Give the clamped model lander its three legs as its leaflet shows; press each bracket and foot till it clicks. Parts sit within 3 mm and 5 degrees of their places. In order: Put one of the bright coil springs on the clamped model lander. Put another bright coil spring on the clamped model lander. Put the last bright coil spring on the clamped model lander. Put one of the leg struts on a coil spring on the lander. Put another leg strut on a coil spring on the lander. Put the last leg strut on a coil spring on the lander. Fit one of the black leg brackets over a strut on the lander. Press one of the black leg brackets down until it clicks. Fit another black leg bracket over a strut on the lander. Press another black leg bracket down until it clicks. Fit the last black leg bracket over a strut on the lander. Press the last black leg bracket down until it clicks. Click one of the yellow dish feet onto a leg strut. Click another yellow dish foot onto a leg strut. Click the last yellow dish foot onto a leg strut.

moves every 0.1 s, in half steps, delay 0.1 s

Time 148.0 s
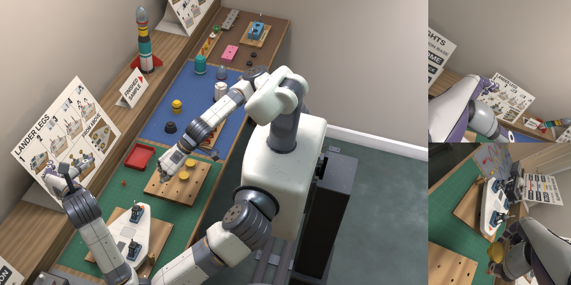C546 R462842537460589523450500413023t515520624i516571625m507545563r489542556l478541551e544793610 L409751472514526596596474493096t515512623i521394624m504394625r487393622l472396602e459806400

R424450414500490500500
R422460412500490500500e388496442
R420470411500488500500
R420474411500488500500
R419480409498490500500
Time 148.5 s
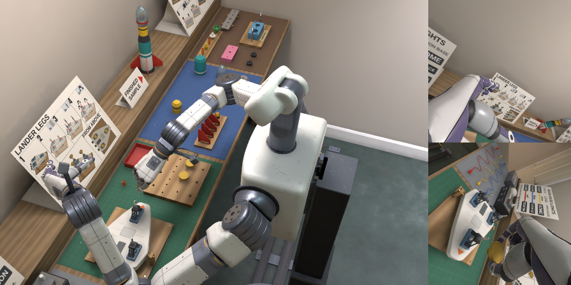C546 R444830517459589520458501409023t515520624i516571625m507545563r489542556l478541551e518793598 L409751472514526596596474493096t515512623i521394624m504394625r487393622l472396602e459806400

R419484409498490500500
R419492407498490502500
R419498409500490502500
R422514412500492502500
R430530421500494500500
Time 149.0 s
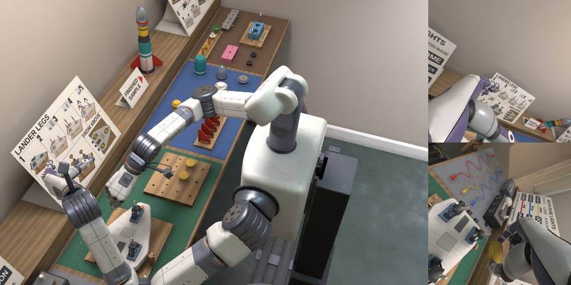C546 R425827495458589516465500406023t515520624i516571625m507545563r489542556l478541551e498791578 L409751472514526596596474493096t515512623i521394624m504394625r487393622l472396602e459806400

R449546443498496500500
R471554467
R488540490498498502500
hold
hold
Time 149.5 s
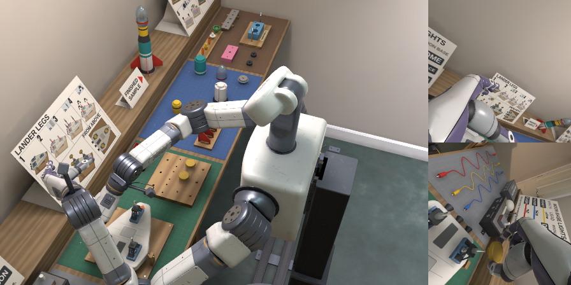C546 R414836483458590514469500405023t515520624i516571625m507545563r489542556l478541551e491794563 L409751472514526596596474493096t515512623i521394624m504394625r487393622l472396602e459806400

hold
hold
R500504500
R500508500
R502510500
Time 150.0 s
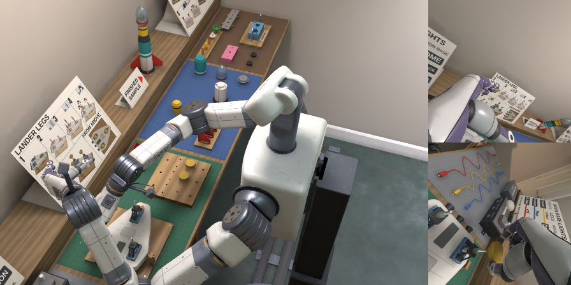C546 R414837483457589514469500405023t515520624i516571625m507545563r489542556l478541551e492795563 L409751472514526596596474493096t515512623i521394624m504394625r487393622l472396602e459806400

R502508500
R500508500t502514498r500501500
R500508500
R500510500
R500510500
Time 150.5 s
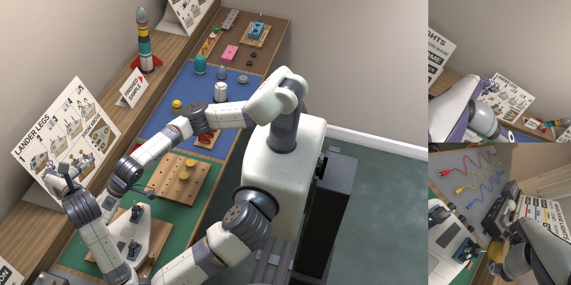C546 R414839483457589514469500405023t516520624i516571625m507545563r490543556l478541551e492796563 L409751472514526596596474493096t515512623i521394624m504394625r487393622l472396602e459806400

R500510500
R500510500
Re498496500
hold
hold
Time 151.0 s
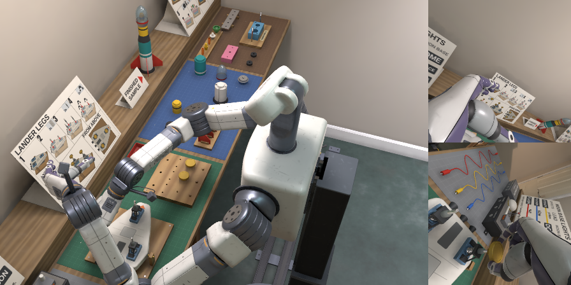C546 R414841483457589514469500405023t515520624i515571625m507545563r490543556l478541551e492796562 L409751472514526596596474493096t515512623i521394624m504394625r487393622l472396602e459806400

hold
Rt503518496i502482496m500500501
Rt504530491i504471490r500500501
R498510502t505538486i506464485
R498514502r500500499
R498520500t505539485i506463484r500500499
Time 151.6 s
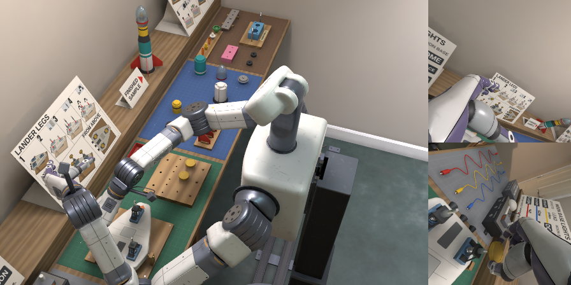C546 R414841483457589514469500405021t515521624i514571625m507545563r490543557l478541551e492796563 L409751472514526596596474493096t515512623i521394624m504394625r487393622l472396602e459806400

R496524501m500500499
R497528503
R495530503
Rt506538485i506462484
R497526503
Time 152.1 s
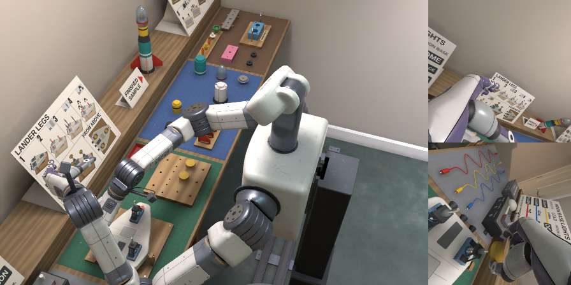C546 R414841483456589513469499405021t513522624i515571625m507545563r490543556l478541551e492796562 L410751472513526596596474493096t515512623i521394624m504394625r487393622l472396602e459806400

R498518502
R498508502
R498502502
R498496502
R500492502
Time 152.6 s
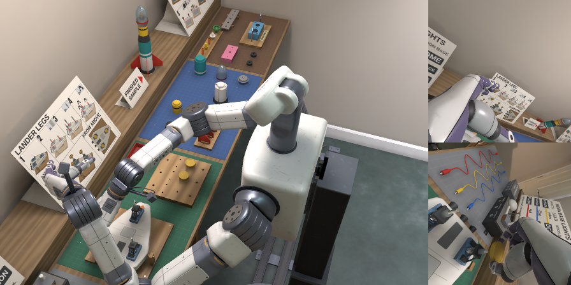C546 R414841482457589514469500405021t513521624i514571625m507545563r490543556l478541551e492796562 L409751472514526596596474493096t515512623i521394624m504394625r487393622l472396602e459806400

R500488502t505538486
hold
hold
hold
Rt502539485
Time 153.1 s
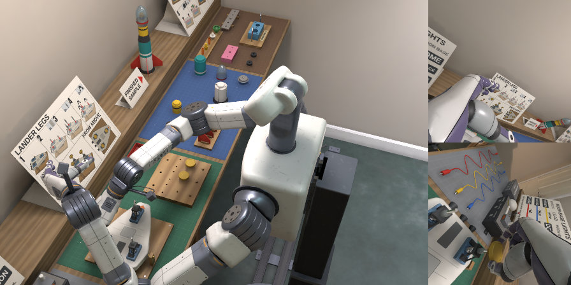C546 R414840483457589514469500405021t515521624i515571625m507545563r490543556l478541551e492796563 L409751472514526596596474493096t515512623i521394624m504394625r487393622l472396602e459806400

hold
Rt500521495i503480495
Rt501500500i500499500
Rt500498500i500502500
Rt500496500i500504500
Rt499490500i500510500m500499503r500499502l500499501
R502502500t499489500i500512500m500499507r500498504l501497503
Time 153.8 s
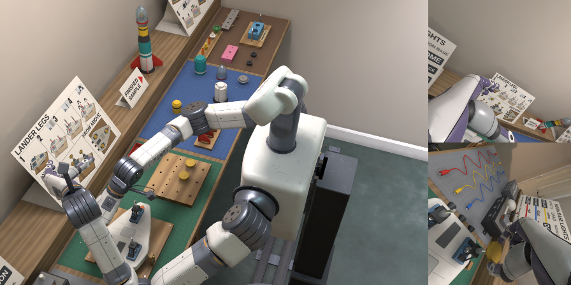C546 R414839483457589514469500405026t516518624i515574625m507545563r490543556l478541551e492795563 L409751472514526596596474493096t515512623i521394624m504394625r487393622l472396602e459806400

Rt500494500i500506500m500498507r500499503l501498505
Rt500499500m500499507r500499506l501499503
R507486503t500502500m500500505l500500502
R516456509500502500500r500499505l500500502
R535444529t500501500m500501502r500500502
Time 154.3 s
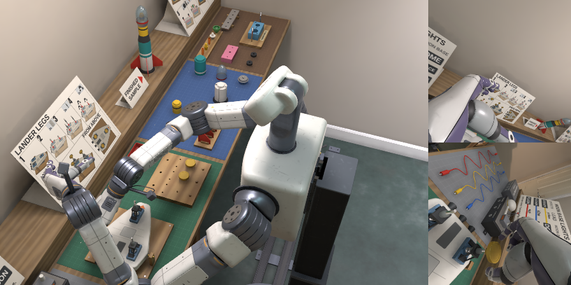C546 R414839483457589514469500405037t515510624i515582625m507543572r490541563l479539556e492795563 L409751472514526596596474493096t515512623i521394624m504394625r487393622l472396602e459806400

R557464557500504500500r500500502l501500502
R575494582502506500500l501500502
R581506591502508500500
R581504593500508500500e571502593
R581504591500508498500l500500501
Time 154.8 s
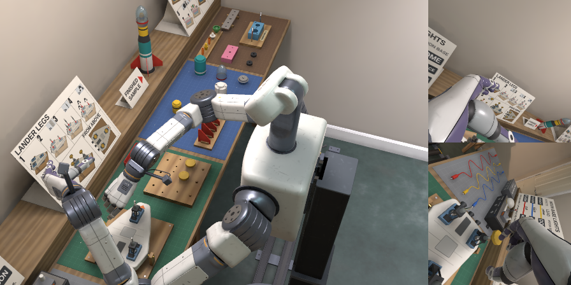C546 R428832496457589516465500406037t515511624i515582625m507544574r490540566l479539559e501795579 L409751472514526596596474493096t515512623i521394624m504394625r487393622l472396602e459806400

R583504591500508498500
R583504591502508498500
R583502593500508498500
R583502593500510500500
R583506591500510500500
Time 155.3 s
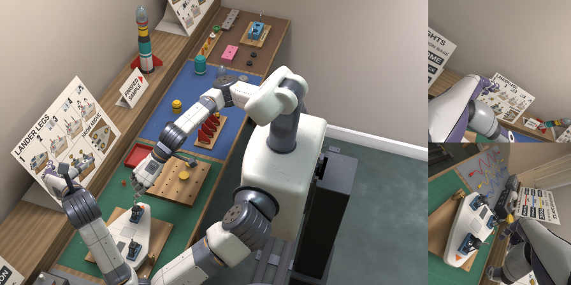C546 R447832518458589518459500409037t515511624i515582625m507544574r490540566l479539559e521794599 L409751472514526596596474493096t515512623i521394624m504394625r487393622l472396602e459806400

R582510589502510500500
R580516589502510498500
R580524587500508498500
R578536586500508498500
R577550582500508500500
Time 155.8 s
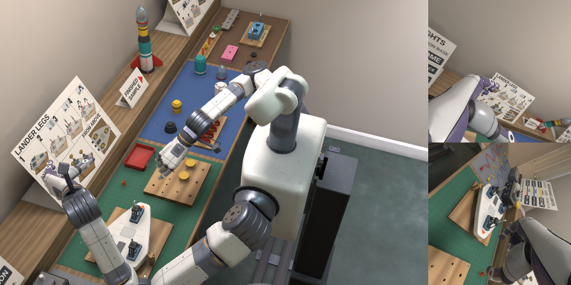C546 R466835539460589522452500412037t515511624i515582625m507544574r490540566l479539559e549788613 L409751472514526596596474493096t515512623i521394624m504394625r487393622l472396602e459806400

R571564573500508500500
R563578564500508500500
R545590558502506498500
R527596551502506498500
R506590540
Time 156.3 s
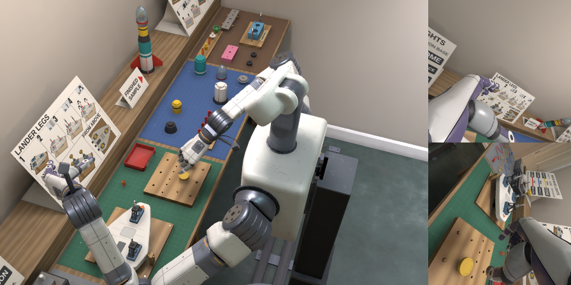C546 R482851556461589524447500415037t515511624i515582625m507544574r490540566l479539559e572782616 L409751472514526596596474493096t515512623i521394624m504394625r487393622l472396602e459806400

R488578529500504500500
R481556518
R488530509
hold
hold
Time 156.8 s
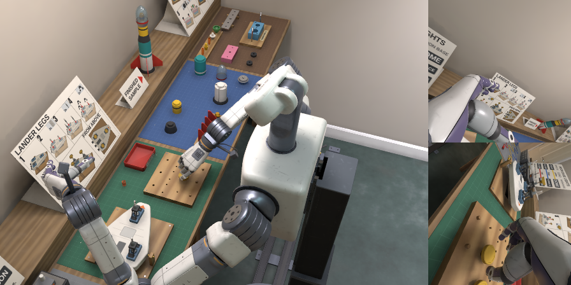C546 R481867563462589525445500417037t515511624i515582625m507544574r490540566l479539559e571787614 L409751472514526596596474493096t515512623i521394624m504394625r487393622l472396602e459806400

hold
R494510501
R489520504500498500500
R487528507e481508498
R488526509
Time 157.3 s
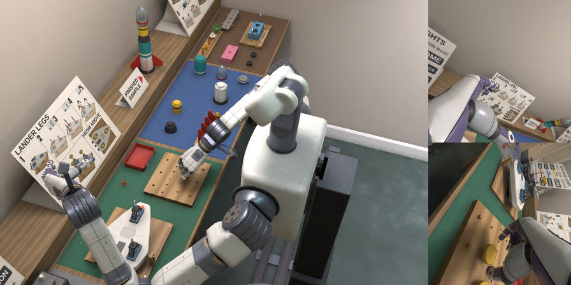C546 R480869563462589525445500416037t515511624i515582625m507544574r490540566l479539559e570788614 L409751472514526596596474493096t515512623i521394624m504394625r487393622l472396602e459806400

R491524506
R493518504
R497510503
hold
hold
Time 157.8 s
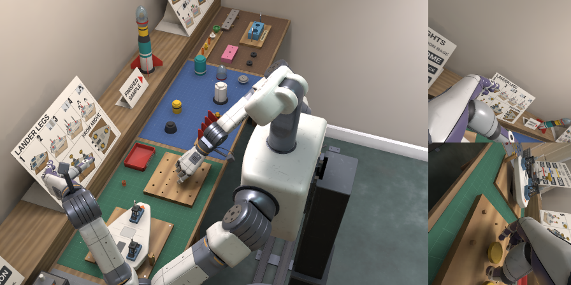C546 R478874565462589525446500416037t515511624i515582625m507544574r490540566l479539559e567790614 L409751472514526596596474493096t515512623i521394624m504394625r487393622l472396602e459806400

R500500500
hold
Rt500505500i500495500
hold
Ri500495500
Rt500504500i500495500
Rt500504500i500495500
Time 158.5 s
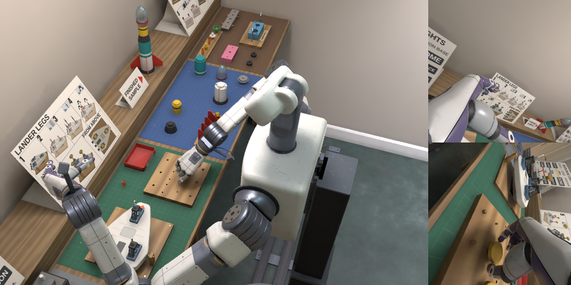C546 R478874565462589525446500416030t515516624i515577625m507544574r490540566l479539559e567790614 L409751472514526596596474493096t515512623i521394624m504394625r487393622l472396602e459806400

Ri500495500
Rt500504500i500495500
Rt500504500i500498500
Ri500495499
Rt501509498i502490498m500500497r500500497l500501498
Rt501514497i502485497l501500497
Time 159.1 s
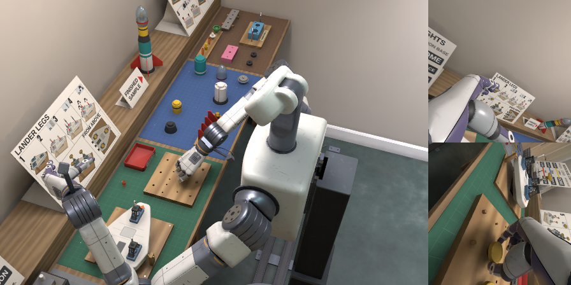C546 R478874565462589525446500416024t515519625i515572625m507544574r490540566l479539559e567790614 L409751472514526596596474493096t515512623i521394624m504394625r487393622l472396602e459806400

Rm500500497r500500497l501501497
R500496500t501515498i501485497m500500497r500500497l501501497
R500488500m500500497r500500497
R500480500t501515497m500500497l500500498
R500474500m500500497r500500497l500500498
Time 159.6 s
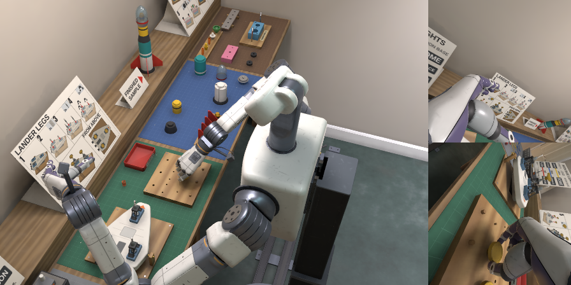C546 R478872565462589525446500416022t515520625i515571625m507544569r490541561l479540555e568789614 L409751472514526596596474493096t515512623i521394624m504394625r487393622l472396602e459806400

R500470500
R500468500t501514497m500500497r500501497l500501498
R500474500
hold
Rm500501498r500501499l500501499
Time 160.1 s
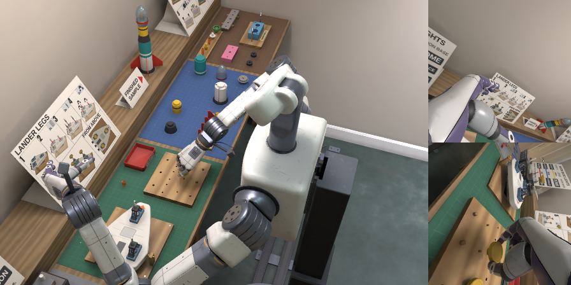C546 R478866565462589525446500416022t515520624i515571625m507544565r490541557l478541552e569786615 L409751472514526596596474493096t515512623i521394624m504394625r487393622l472396602e459806400

hold
hold
R491478477r499501499
R479458451498498500500
R466450419498494502500
R458458400500494500500
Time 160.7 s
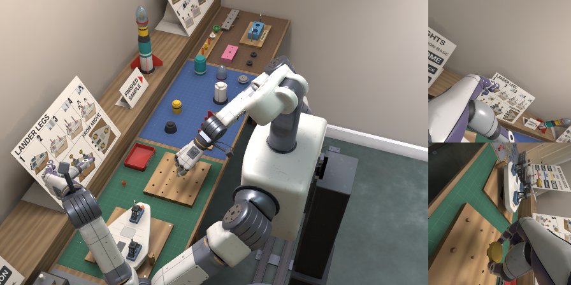C546 R476861559462589524446500416023t515520624i515571625m507545563r490543556l478542551e567786615 L409751472514526596596474493096t515512623i521394624m504394625r487393622l472396602e459806400

R454464391500492500500
R452464390500492500500e406548471
R454462389500490500500
R456462389500490500500
R456462391500490500500
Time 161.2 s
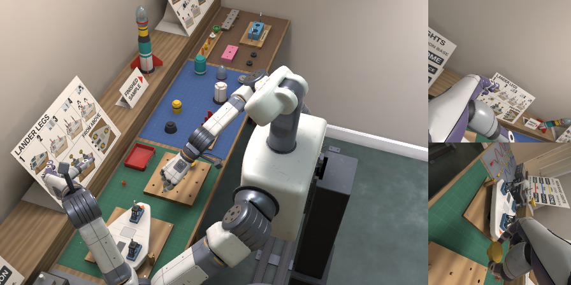C546 R465852534460589522452500412023t515520624i515571625m507545563r490543556l478542551e548797609 L409751472514526596596474493096t515512623i521394624m504394625r487393622l472396602e459806400

R456462389500490500500
R454462389500488500500
R454462391500488500500
R454462391500490502500
R456462391500490502500
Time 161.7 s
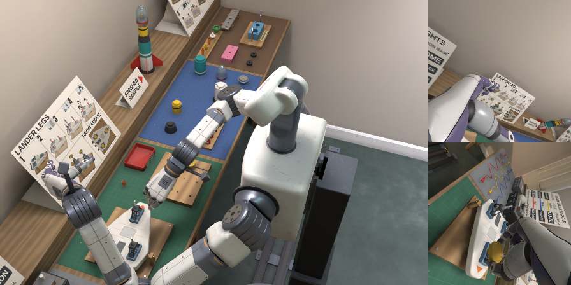C546 R454843507459589518460500408023t515520624i515571625m507545563r490543556l478542551e524804595 L409751472514526596596474493096t515512623i521394624m504394625r487393622l472396602e459806400

R456462391500490500500t500514497e409492417
R456460391498490500500e412484414
R457462395498492500500
R460468400498494500500
R470490425500496500500
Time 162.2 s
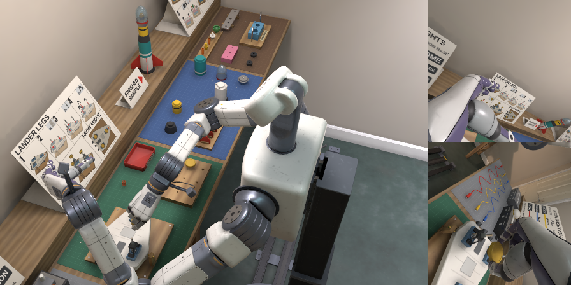C546 R444834482457589515467500406023t515520624i515571625m507545563r490543556l478542551e503803575 L409751472514526596596474493096t515512623i521394624m504394625r487393622l472396602e459806400

R482516453
R492522479500498502500
hold
hold
hold
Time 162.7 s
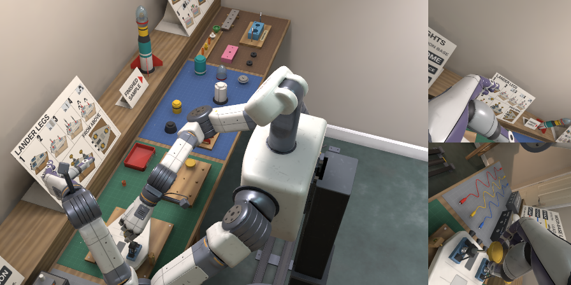C546 R440836473456589515469500405023t515520624i515571625m507545563r490543556l478542551e497803565 L409751472514526596596474493096t515512623i521394624m504394625r487393622l472396602e459806400

hold
R502506500
R502512500
R502512500
R500508500
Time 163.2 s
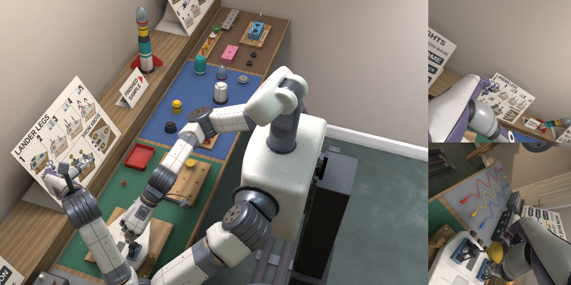C546 R441837473456589514469500405023t515520624i515571625m507545563r490543556l478542551e497803565 L409751472514526596596474493096t515512623i521394624m504394625r487393622l472396602e459806400

R500508500
R500508500
R500510500
R500510500
R500510500
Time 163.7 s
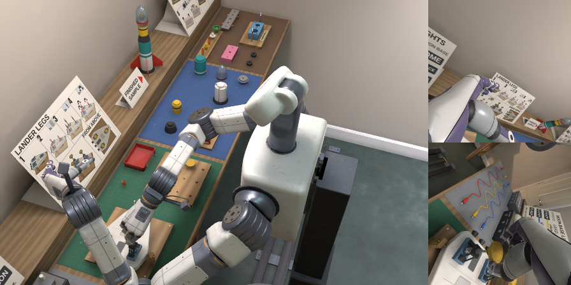C546 R441839473456589514469500405023t515520624i515571625m507545563r490543556l478542551e498805565 L409751472514526596596474493096t515512623i521394624m504394625r487393622l472396602e459806400

R500510500
hold
hold
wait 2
Rt503524494i504476493m500500501
R498506502t504536487i506464485
